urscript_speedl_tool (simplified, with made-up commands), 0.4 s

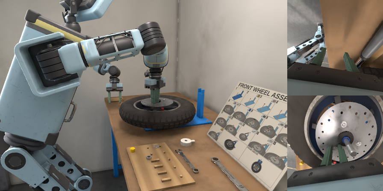R 56 300 1071, -1 100 -1, 73 1 69, 20. L -200 379 1348, 2 91 -40, 100 1 7, 57. Base. Camera 449, 0 25 97, 100 2 0

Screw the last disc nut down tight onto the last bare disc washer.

right: speedl(in_tool([-0.001, -0.001, -0.015, -0.01, -0.01, -0.62]), a=5)
right: rq_move(209)
left: speedl(in_tool([0.000, 0.000, 0.000, 0.00, 0.00, 0.00]), a=5)
left: rq_move(123)
set_base([0.000, 0.000, 0.000])
